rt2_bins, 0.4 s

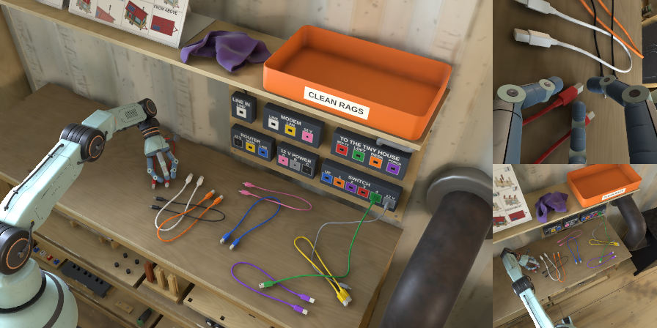R 563 -44 30, -41 -65 -64, -91 28 30, 32, tips 0 -25 147, 21 12 147, -16 15 146. Base. Camera -346 -931 1298, 61 37 -70, 52 -86 0

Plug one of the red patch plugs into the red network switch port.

0 129 132 143 128 128 128 176 128 128 128 128 128 128 125 126 128 128 128 128
